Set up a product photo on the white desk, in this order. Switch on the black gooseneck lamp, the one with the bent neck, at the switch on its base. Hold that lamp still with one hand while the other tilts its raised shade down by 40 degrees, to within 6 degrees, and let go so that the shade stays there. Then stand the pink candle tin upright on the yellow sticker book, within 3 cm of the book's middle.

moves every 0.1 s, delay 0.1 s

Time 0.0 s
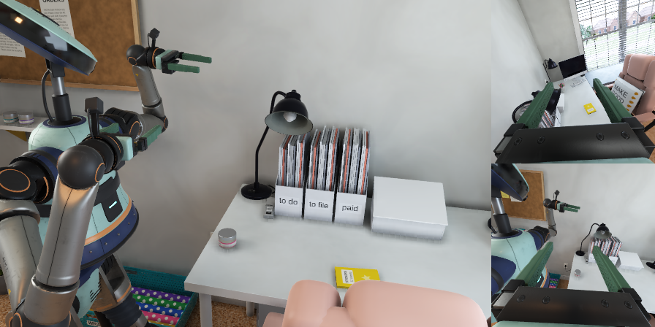C523 R439567462513507599599500486080e409630391 L466558582594507466465514407080e414620630

hold
L501507504499498501500
L504518511498496504500
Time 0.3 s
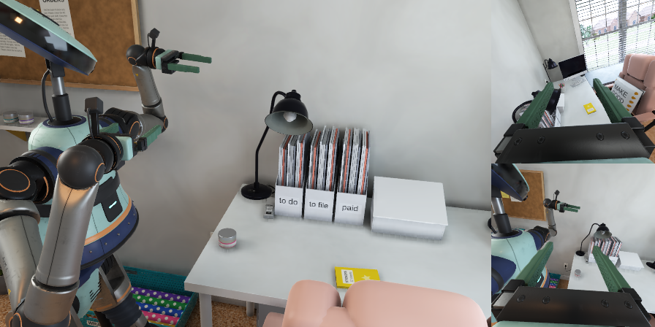C523 R439567462513507599599500486080e409630391 L466559582594507466466514407080e414620630

L507530520498493507500
L509540526497491509500
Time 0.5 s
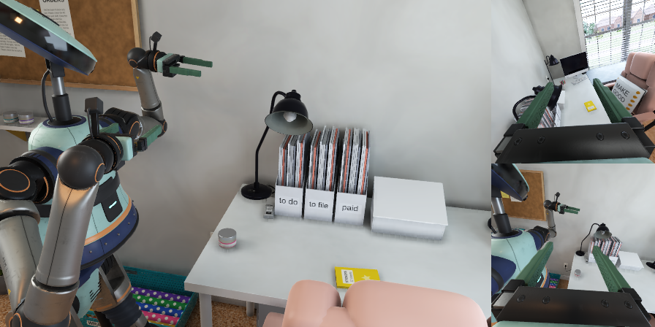C523 R439567462514507599599500486080e409630391 L467563585595510470469511406080e413623629

L510546529496490509500
L510548530496489510500
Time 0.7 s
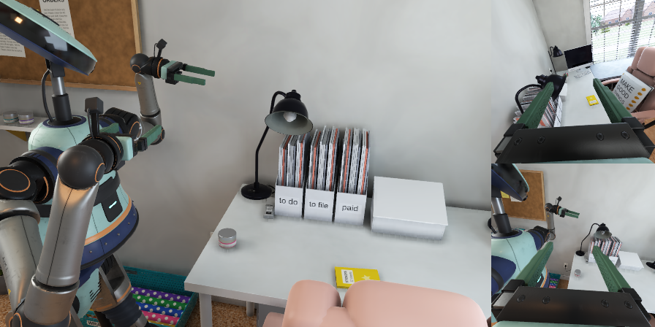C523 R439567462514507599599500486080e409630391 L469573591596516476475507403080e411629627

L510548530497489511500e478530484
L510547530497489511500e477526484
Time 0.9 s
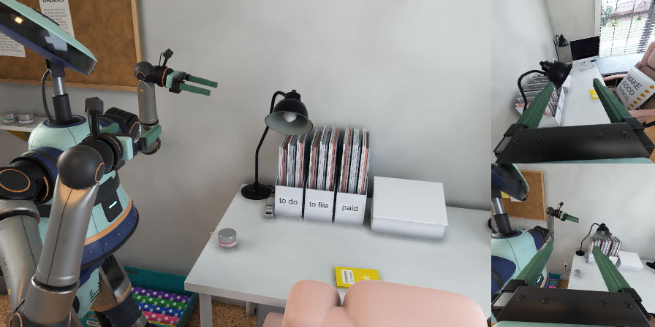C523 R439567462514507599599500486080e409630391 L471583598596522483482503402080e407637623

L509547530496489510500e478524482
L509546529496489510500
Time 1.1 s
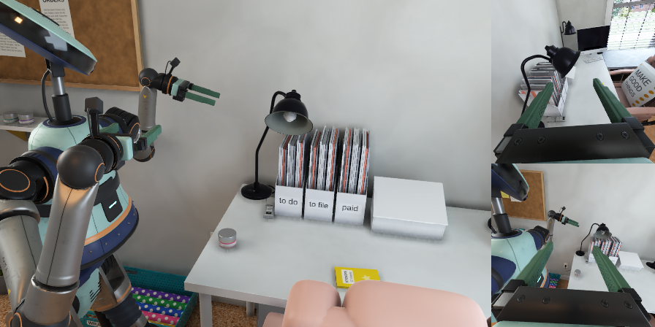C523 R439567462514507599599500486080e409630391 L474593604595529490490499400080e402643619

L509548530496488510500
L508547530496488510500
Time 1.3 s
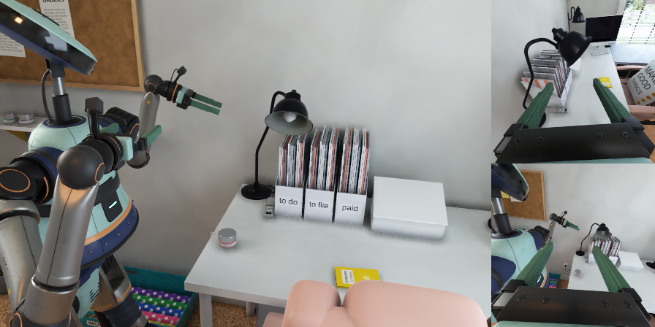C523 R439567462514507599599500486080e409630391 L476606612593538499501495400080e396650614

L508547529497489510500
L508547530497489510500
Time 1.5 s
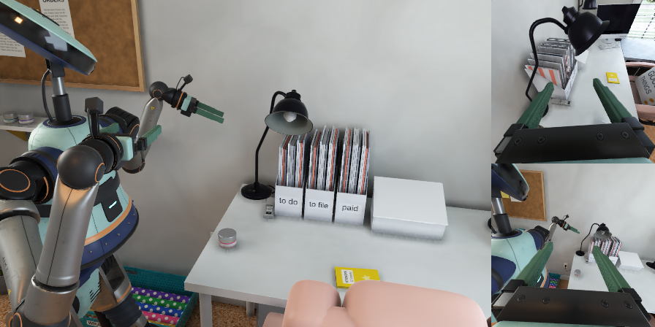C523 R439567462514507599599500486080e409630391 L478614617590543504508493401080e394651612

L508546529496489510500
L508547529496489511460
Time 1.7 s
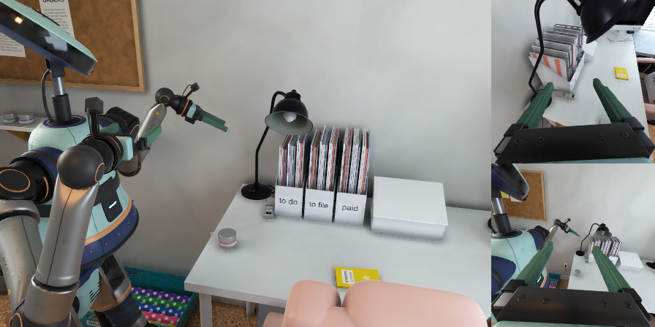C523 R439567462514507599599500486080e409630391 L480624623586550510516491402080e391653609

L508547529496489511460
L508547529496489510460
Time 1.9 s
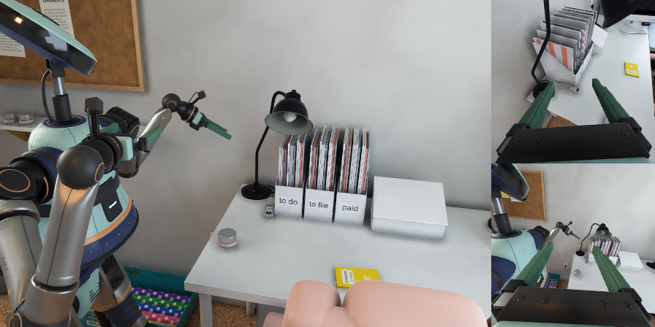C523 R439567462514507599599500486080e409630391 L482634629581557515524490404071e389654608

L507547529496489509460
L507547529497489510460
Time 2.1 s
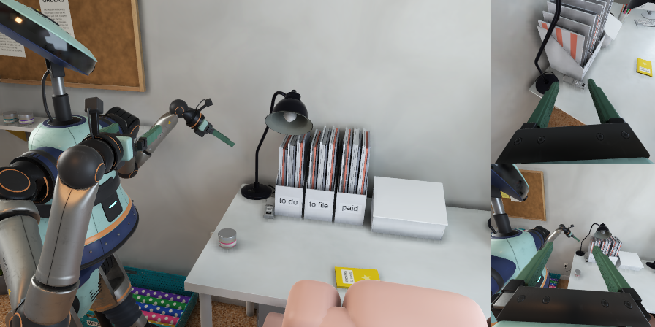C523 R439567462514507599599500486080e409630391 L484644635575563519533489406053e389654608

L507546528497489510460
L507545527497489510460
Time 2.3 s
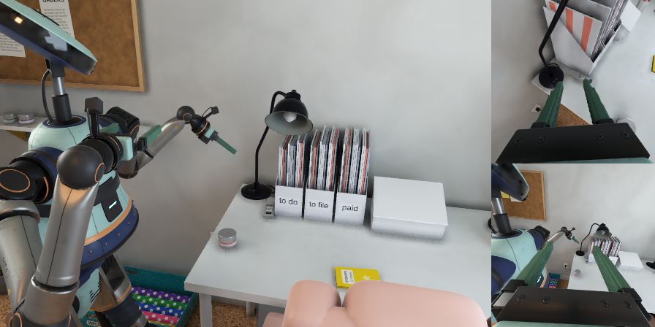C523 R439567462514507599599500486080e409630391 L485655641568570523541490410035e389654608

L508545528497489509500
L509546528497489509500
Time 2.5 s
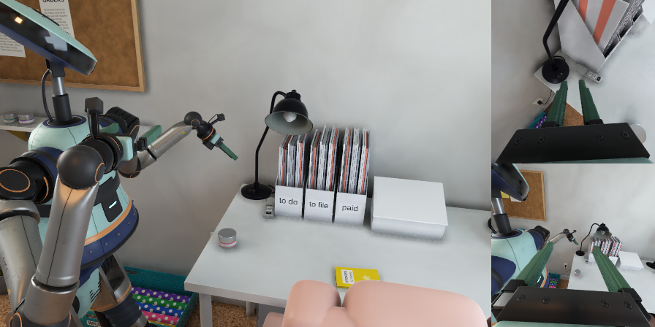C523 R439567462514507599599500486080e409630391 L487665647561575527549491413017e391654609

L510546527497489508500
L511545527498490508500
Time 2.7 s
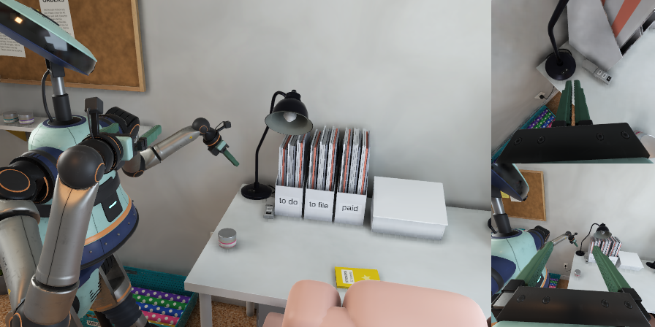C523 R439567462514507599599500486080e409630391 L489675653553579529556492418000e395654610

L512545526498490507500
L513544525499491506500e525492507
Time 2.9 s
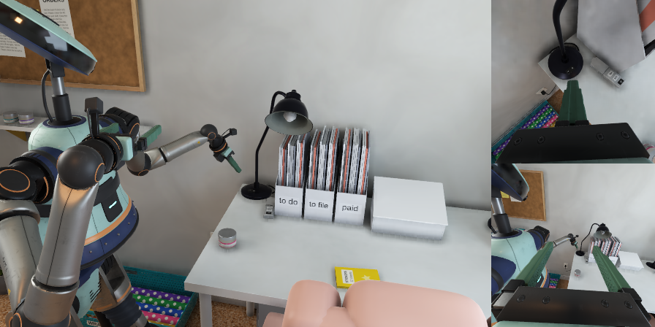C523 R439567462514507599599500486080e409630391 L492685659546583532563495422000e400653611

L514541522499492505500e523486512
L514536520500493504500e523482514
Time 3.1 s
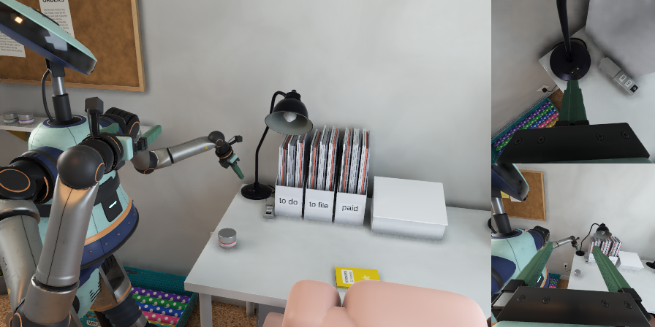C523 R439567462514507599599500486080e409630391 L495695664540585534568497427000e405652612

L512528516500494502500e521484511
L509519512500496501500e517489506
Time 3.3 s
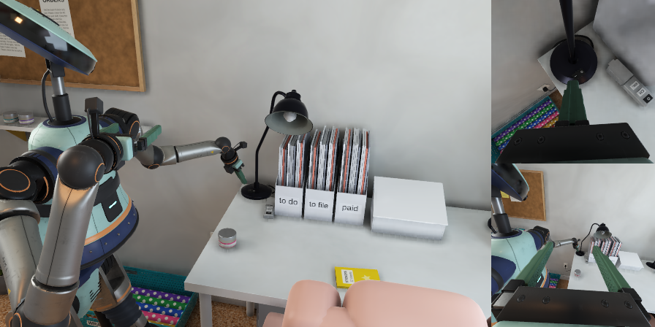C523 R439567462514507599599500486080e409630391 L497702668535586536571499430000e411648615

L505511506500498501500
hold
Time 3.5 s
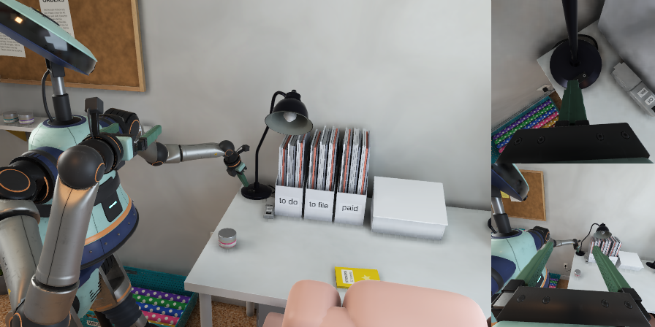C523 R439567462514507599599500486080e409630391 L499706670534587536573500432000e415645616

L501500500
hold
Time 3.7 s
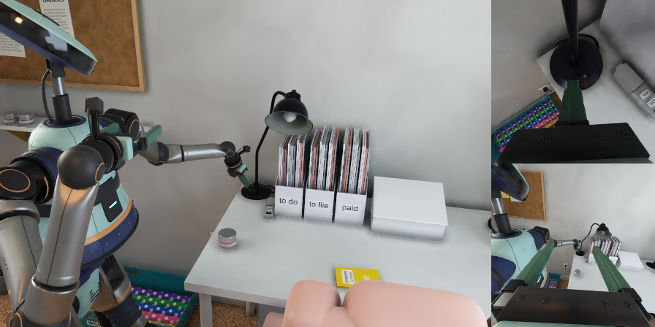C523 R439567462514507599599500486080e409630391 L499706670533587537573500432000e416645616

hold
L501501501
L503502502500500499500
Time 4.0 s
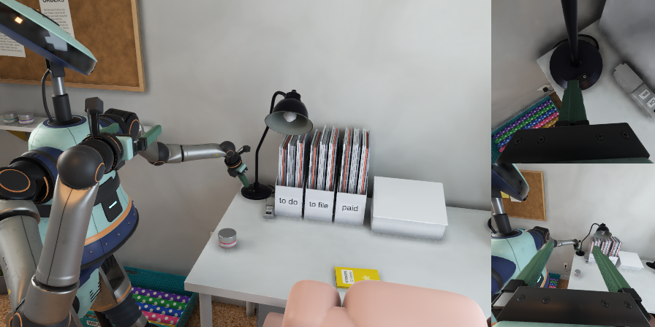C523 R439567462514507599599500486080e409630391 L500706670534587537573500432000e416645616

L505502502
L505503502
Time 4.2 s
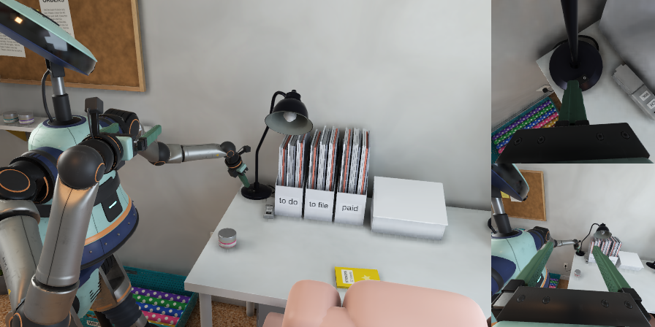C523 R439567462514507599599500486080e409630391 L501707671534587536573500432000e417645616

L504503502
L504503502
